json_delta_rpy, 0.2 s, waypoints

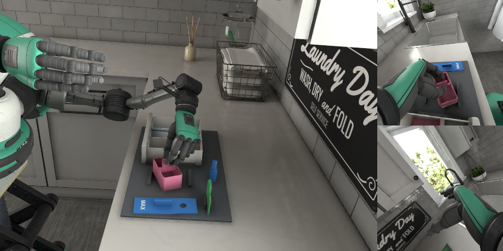R 448 -261 1345, 89 41 -17, 44 -87 21, 96, tips 15 -12 123, 21 106 124, 4 106 125, -13 107 122, -28 104 102. L 568 -20 996, -37 -23 -90, -43 90 -5, 16, tips 15 -30 124, 24 -61 125, 6 -61 125, -10 -40 66, -21 -39 60. Base. Camera 619 -796 1521, 0 88 -47, 100 4 7

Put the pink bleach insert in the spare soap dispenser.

{"right": {"position": {"x": -0.5, "y": 0.2, "z": 0.3}}, "left": {"position": {"x": -0.7, "y": -0.1, "z": -6.4}, "rotation": {"roll": 0.0, "pitch": -0.1, "yaw": 0.1}, "grip": 0.10, "thumb": {"thumb_x": 0.0, "thumb_y": -3.0, "thumb_z": 0.0}, "index": {"index_x": 0.0, "index_y": 5.0, "index_z": 0.0}, "middle": {"middle_x": 0.0, "middle_y": 5.0, "middle_z": 0.0}, "ring": {"ring_x": -0.1, "ring_y": 0.0, "ring_z": -0.7}, "little": {"little_x": -0.5, "little_y": -0.1, "little_z": 0.0}}, "base": {"forward": 0.1, "left": -0.1, "turn_left": 0.0}}
